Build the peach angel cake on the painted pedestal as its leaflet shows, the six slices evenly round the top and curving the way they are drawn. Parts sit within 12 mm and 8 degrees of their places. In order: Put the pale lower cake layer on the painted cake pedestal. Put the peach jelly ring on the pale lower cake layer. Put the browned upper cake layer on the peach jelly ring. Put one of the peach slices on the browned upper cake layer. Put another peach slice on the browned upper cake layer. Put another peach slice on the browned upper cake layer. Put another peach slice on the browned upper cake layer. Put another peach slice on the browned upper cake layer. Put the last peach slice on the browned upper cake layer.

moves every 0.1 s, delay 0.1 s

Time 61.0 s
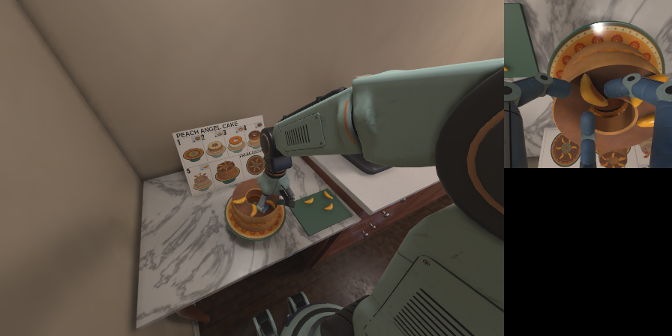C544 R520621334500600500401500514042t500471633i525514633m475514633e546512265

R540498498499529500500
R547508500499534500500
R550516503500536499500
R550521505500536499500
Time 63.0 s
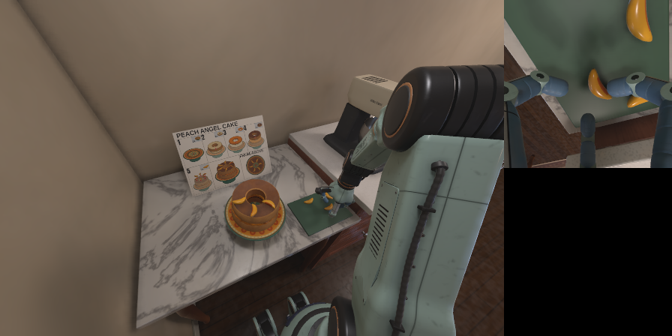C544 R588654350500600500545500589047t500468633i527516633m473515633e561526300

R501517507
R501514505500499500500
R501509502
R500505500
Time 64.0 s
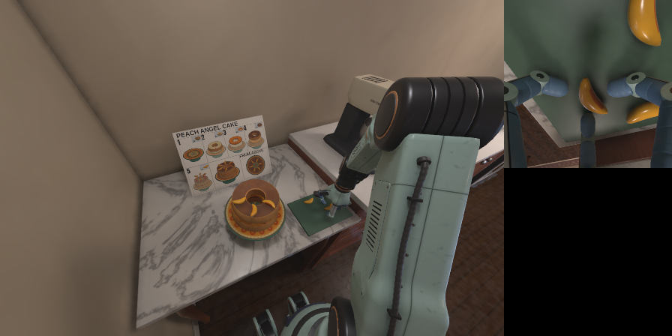C544 R588662352500600500543500590046t500468633i527516632m473515632e564530306

Ri490494500
Rt500512500i490494500m510494500
Rt500510500i491495500m509495500
Rt500508500i496498500m504498500
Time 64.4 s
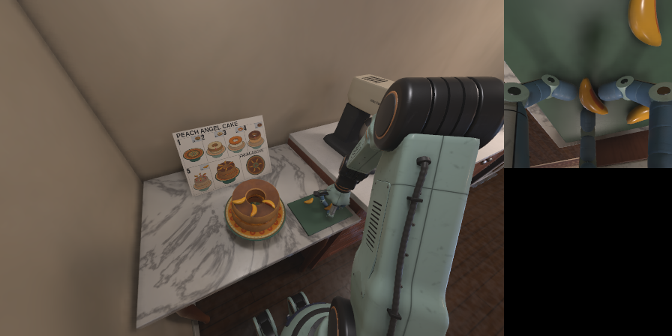C544 R588662352500600500543500590024t500480633i517510632m483510632e564530306

Rt500496498i498499498m501499498
Rt500496498m502499497
Ri498498497
hold
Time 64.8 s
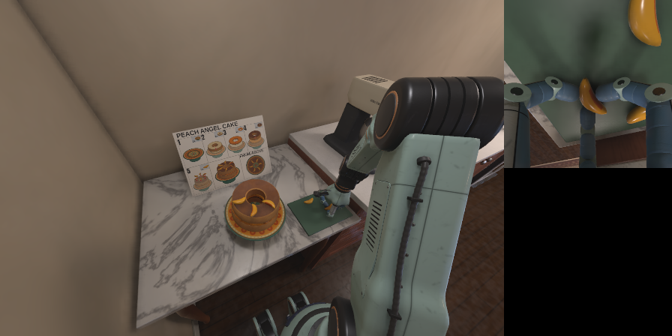C544 R588662352500600500543500590021t500480632i516509632m484508632e564530306

hold
R499490500500498500500
R498479500500495500500
R493473499500485500500
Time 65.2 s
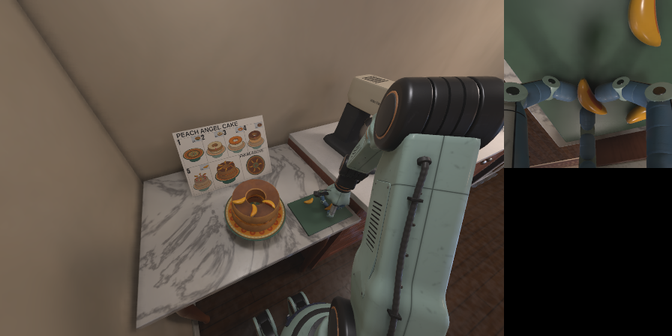C544 R588661352500600500542500591021t500479632i516508632m485508632e563529305

R487470500500473500500
R483471500500467500500
R481473499500467500500
R479475499500466500500
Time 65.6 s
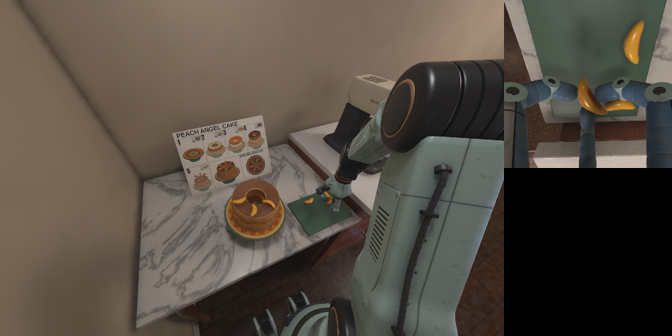C544 R583648352500600500509500600021t500479632i516508632m485508632e558523296

R478476499500466500500
R476478499499466500500
R475479499499467500500
R474480499500467501500
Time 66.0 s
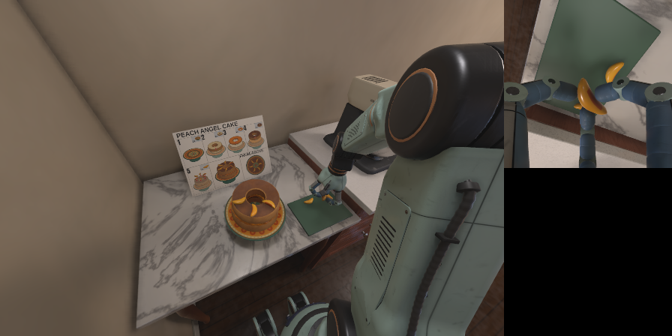C544 R574638352500600500458500591021t500479632i516508632m485508632e553519288

R473481499500466501500
R473482499500466500500
R472483499500466500500
R471484498499466501500
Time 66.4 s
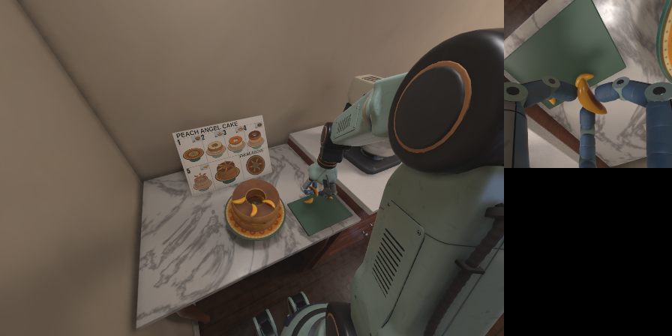C544 R562629351501600500419500559021t500479632i516508632m485508632e549516281

R470485498499466501500
R470488499500467500500
R469489499500467500500
R468490498500466501500
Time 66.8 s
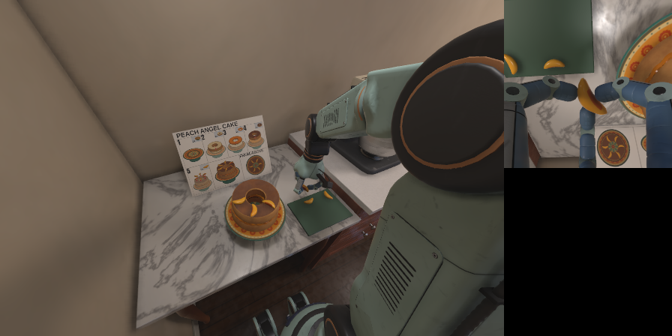C544 R549623351501600500401501512021t500479632i516508632m485508632e546515276

R468492499500466501500
R468494499500466501500
R468496498500467501500
R470499498500467501500
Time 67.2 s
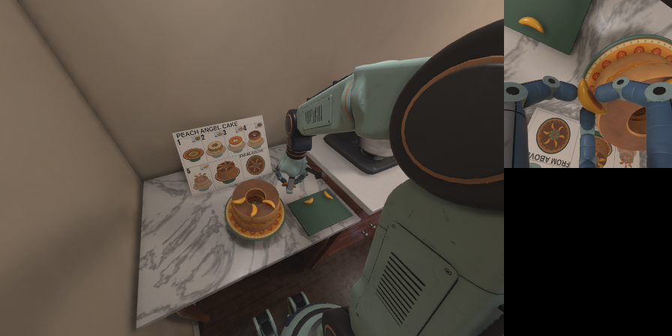C544 R535619350500600500408501461021t500479632i516508632m485508632e544514275

R472502499500467500500
R476508499500475500500
R482514499500484501500
R490514499500492501500
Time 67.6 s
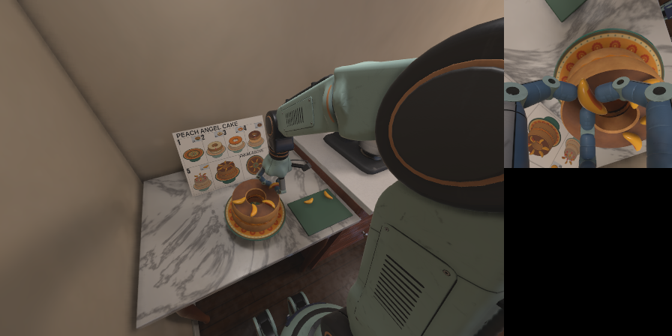C544 R523620349501600500435501424021t500479632i516508632m485508632e542515276

R497510500
R500506500
hold
hold
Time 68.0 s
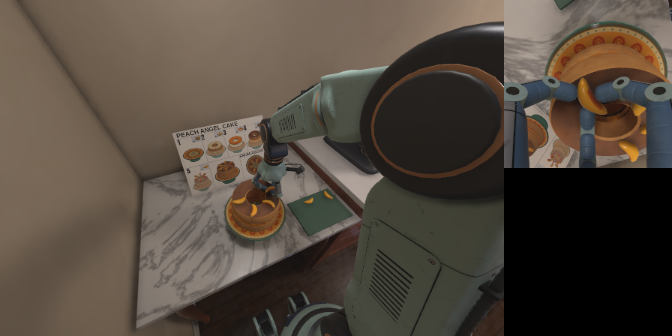C544 R520625349500600500441500419021t500479632i516508632m485508632e541516279

hold
Ri499500500m501500500
R500501500t500498500i502502500m497502500
Rt500496501i506504501m494504501
Rt500495501i506505501m493505501
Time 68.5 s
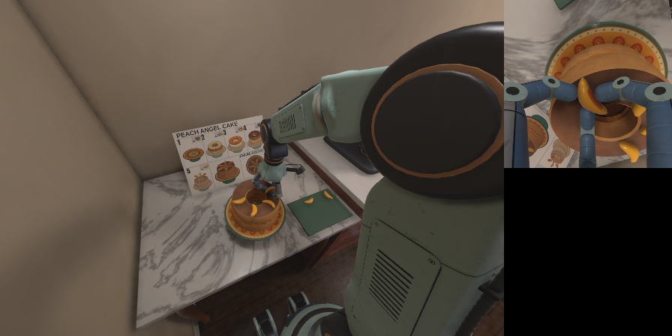C544 R520625349500600500441500420022t500479632i516508632m484508632e541516279

hold
Ri503502500
R500499501t500495500i505503500m496502500
R501490501t500492501i507504500m494503500
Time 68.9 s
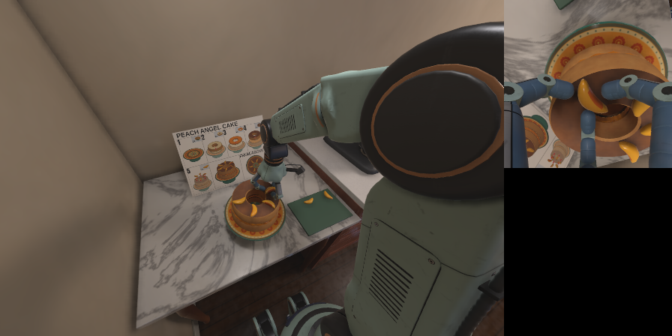C544 R520625349500600500441500420035t500474633i521513633m478513633e541516279

R503482502t500494500i505503500
R513482508500503500500t500498500m497502500
R525488516499506500500
R539500523499508500500
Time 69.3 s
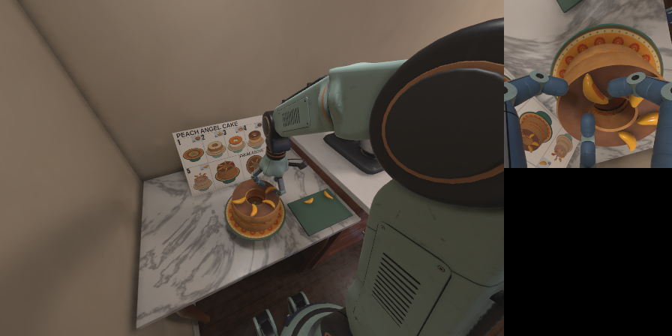C544 R523619351500600501439500421048t500468633i527516633m473516633e542515277

R550512526500510500500
R555521524500511499500
R557527520500511499500
R556532516501511499500
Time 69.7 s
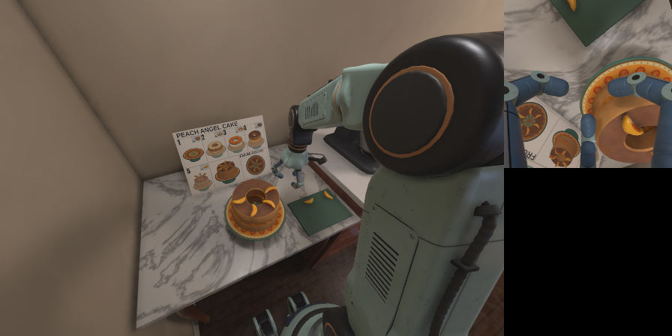C544 R543623361499600499428499430047t500469633i527516633m473516633e545518285

R556535513501512499500
R554537509501512499500
R553538505501511499500
R550538501500511499500
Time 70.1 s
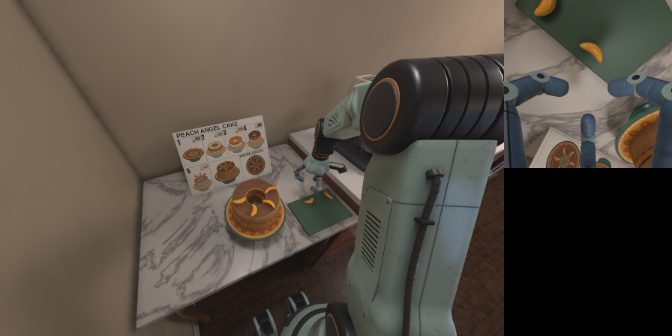C544 R567637367499600500418499443047t500469633i527516633m473516633e552524298

R543535499500510499500
R533528498501507499500
R522520498501504499500
R510510498
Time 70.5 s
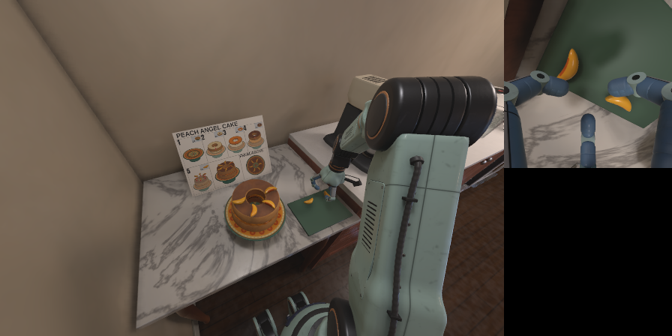C544 R585652366499600500410499455047t500469633i527516633m473516633e561531307

R503504499
hold
hold
R501500505500499500500
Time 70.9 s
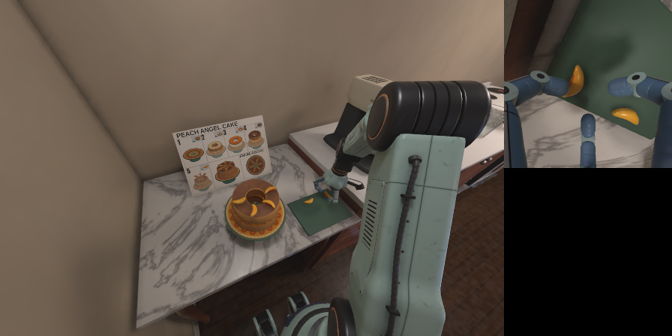C544 R588655366500600500410500457047t500469633i527516633m473516633e563532308

R503500510500498500500
R502500508
hold
hold
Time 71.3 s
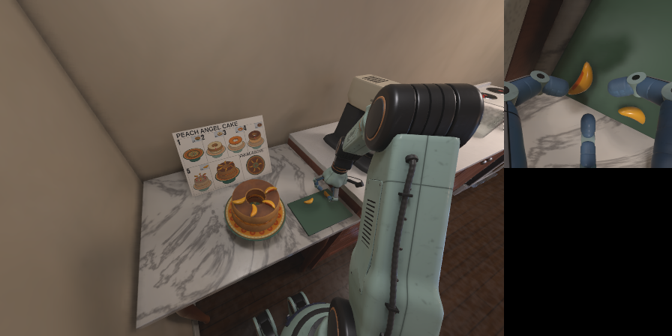C544 R589655369500600500411500455047t500469633i527516633m473516633e563533310

hold
R503513501t500511500i490494500m510494500
R505524501
R503520500t500511500i490494500m510494500
R501509500t500510500i489494500m511494500
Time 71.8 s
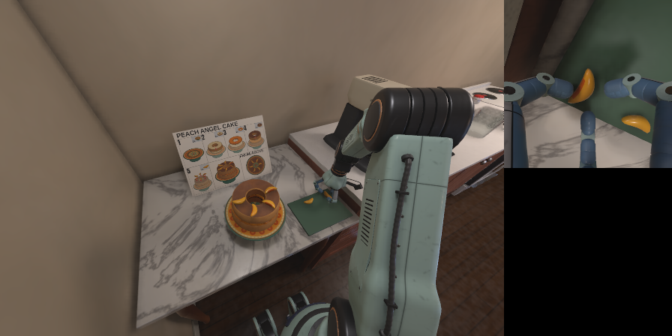C544 R590660369500600500411500455033t500476633i522513633m478512633e565536312

R500503500t500504500i496497500m502499500
Rt500498499i498499498m502499498
hold
hold
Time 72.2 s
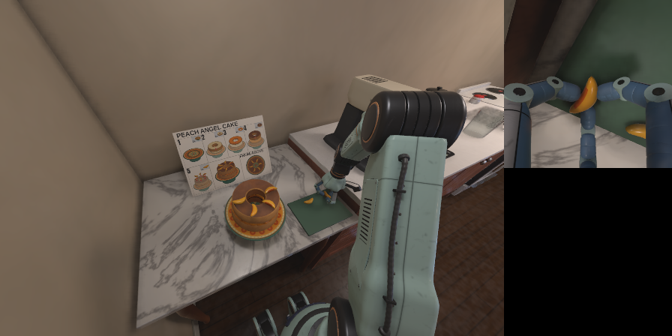C544 R590662369500600500411500455021t500482633i516509633m484510633e565537314

Rt500502499i498498499m502498499
Rm503498500
R500498500i499499500
R499489499t500502500i499499500
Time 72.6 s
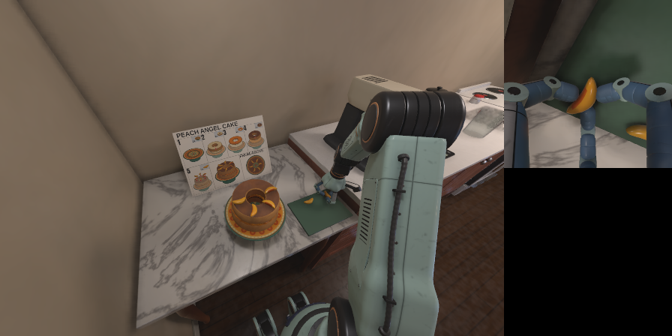C544 R590662369500600500411500455020t500480632i515509632m485509631e565537314

R496479497500501500500m502499499
R487467492500504500500
R476458487500506500500
R465455483500508500500
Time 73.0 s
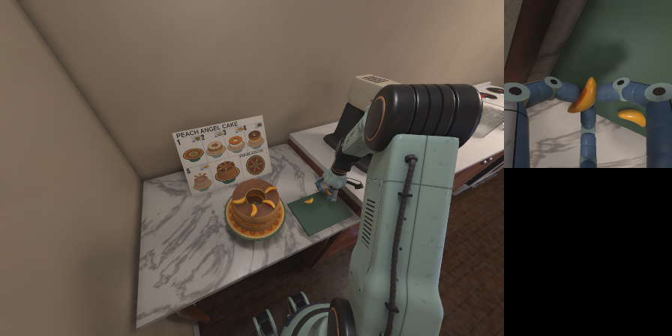C544 R588654367500600500410500457019t500481632i515509632m486509632e562532308

R458457481499510500500
R453460482499511501500m501498498
R449464484499511501500
R446467485499511500500
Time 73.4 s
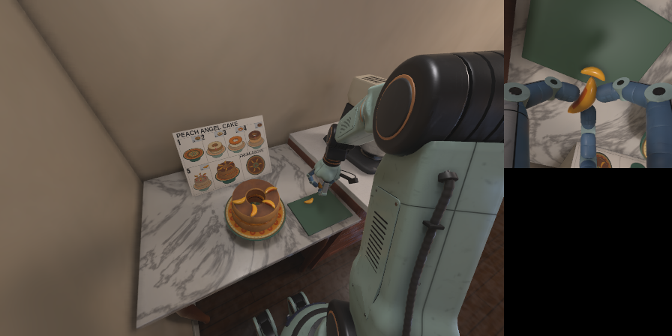C544 R570635360500600501404501471019t500481632i515509632m486508632e552521292

R443469487499510500500
R440473490499510501500
R438478493499511501500
R437483497499511501500
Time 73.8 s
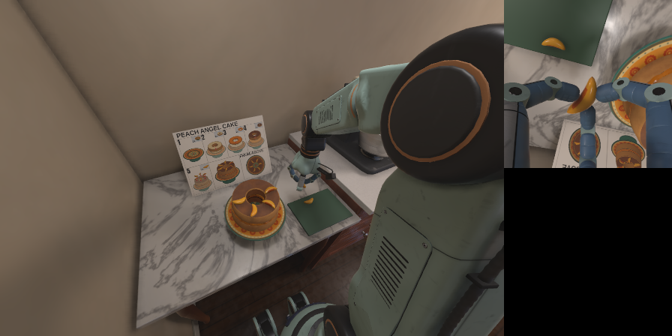C544 R546621355501600501401501486019t500481632i515509632m486508631e546515279

R436488501500511501500
R439497505500510501500
R445506507499509501500
R460515506499506502500
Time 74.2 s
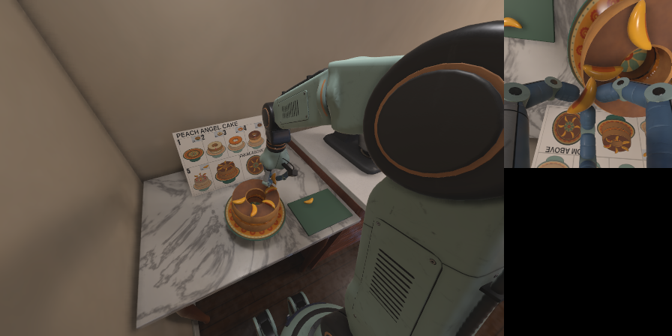C544 R519616355501600501400501502019t500481632i515509632m486508631e541516280

R477520505500504502500
R490518503
R497512501
R499506500
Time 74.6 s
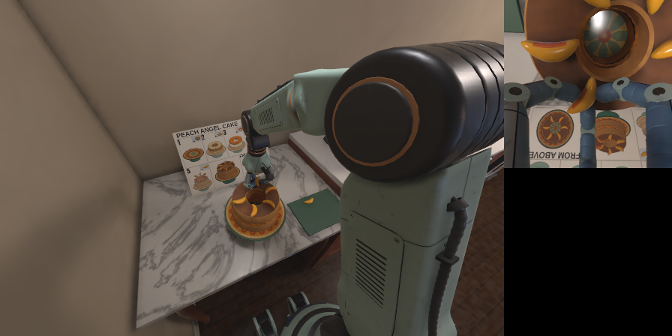C544 R507623357500600500400500509019t500481632i515509632m486508631e536519286

hold
hold
R500500500
Ri500499500m501499500
R500501500t500501500
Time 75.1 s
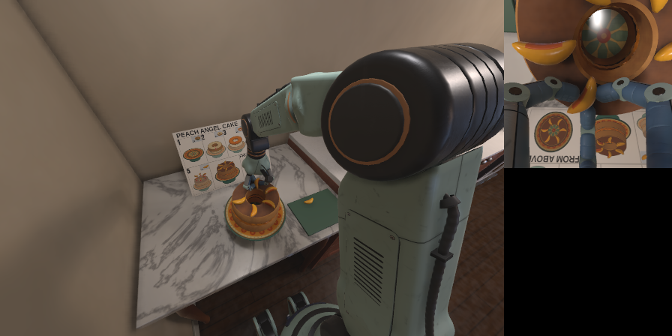C544 R507625357500600500400500509019t500481632i515509632m486508631e536520287

Rt500499500i501501500m499501500
Rt500497500i503502500m497502500
Rt500494500i505503500m495503500
Rt500492500i506504500m493504500
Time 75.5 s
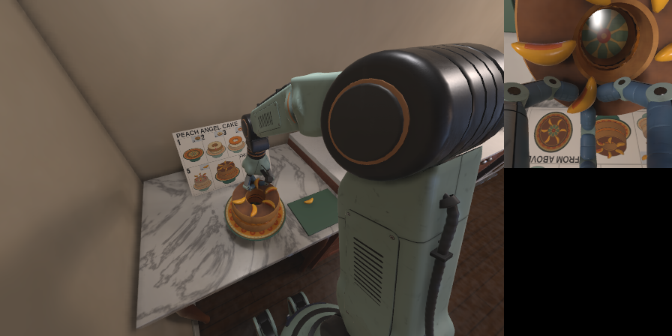C544 R507625357500600500400500509023t500479632i517510632m484509631e536520287

Rt500495500i505503500m494503501
hold
R500499500t500496500i504502500m495503501
R501490500t500495500i505503500m494503500
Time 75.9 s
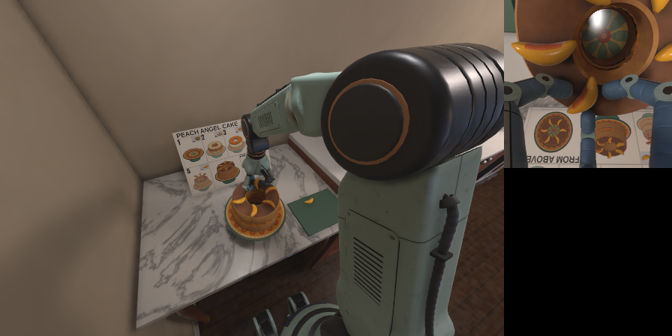C544 R507625357500600500400500509036t500473632i522513632m478513632e536520287

R503481501500502500500m495503500
R514478505500511500500
R526481510500521500500
R537489513500528500500
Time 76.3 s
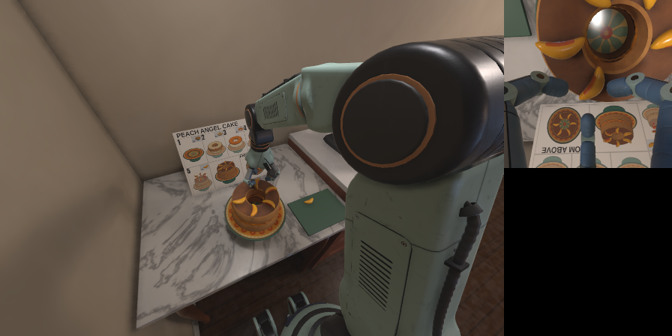C544 R511617358500600500402499520046t500468632i527516632m473516632e538518285

R545500512499532499500
R548510509499534499500
R548518506500534499500
R546524504500534499500
